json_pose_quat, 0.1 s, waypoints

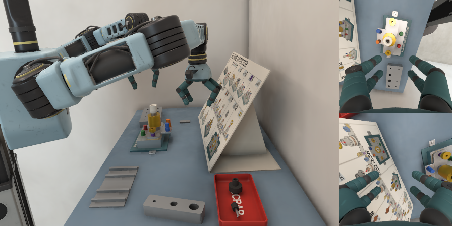R 527 -116 167, 0 0 -100, -64 77 0, 61, tips 19 -38 120, 19 38 120, -19 38 120, -19 -39 120. L 415 94 218, 1 -1 -100, -94 35 -1, 56, tips 18 36 131, 19 -36 131, -19 -36 131, -19 36 131. Base. Camera 82 -861 423, 39 87 -31, 90 -43 -8
{"right": {"position": [0.527, -0.116, 0.167], "rotation": [0.002, -0.342, 0.940, -0.001], "gripper": 0.061, "thumb": [0.019, -0.038, 0.120], "index": [0.019, 0.038, 0.120], "middle": [-0.019, 0.038, 0.120], "ring": [-0.019, -0.039, 0.120]}, "left": {"position": [0.415, 0.094, 0.218], "rotation": [0.000, -0.570, 0.822, -0.006], "gripper": 0.056, "thumb": [0.018, 0.036, 0.131], "index": [0.019, -0.036, 0.131], "middle": [-0.019, -0.036, 0.131], "ring": [-0.019, 0.036, 0.131]}, "base": [0.000, 0.000, 0.000]}

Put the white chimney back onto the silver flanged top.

{"right": {"rotation": [0.003, -0.338, 0.941, -0.002], "thumb": [0.019, -0.039, 0.120]}, "left": {"position": [0.417, 0.116, 0.224], "rotation": [-0.002, -0.569, 0.823, 0.000], "middle": [-0.019, -0.036, 0.132]}}
